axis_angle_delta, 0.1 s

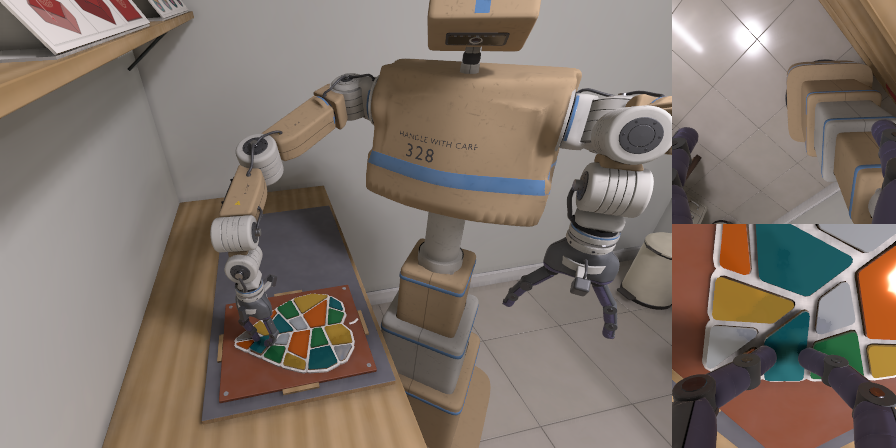R 461 -301 52, 0 0 -100, -1 100 0, 16, tips 0 -14 146, 0 19 147. L 324 261 284, 0 0 -100, 0 -100 0, 126, tips 0 75 146, 0 -74 147. Base. Camera 868 157 753, -72 -42 -55, -49 87 -3

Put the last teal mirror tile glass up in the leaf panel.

right position: 0.0 0.0 -0.4; gripper: 0.1; thumb: 0.0 1.1 -0.5; index: 0.0 -1.8 -0.7
left position: 0.0 0.0 0.0; rotation: 0.04 -1.00 0.04 0.1
base: 0.0 0.0 0.0
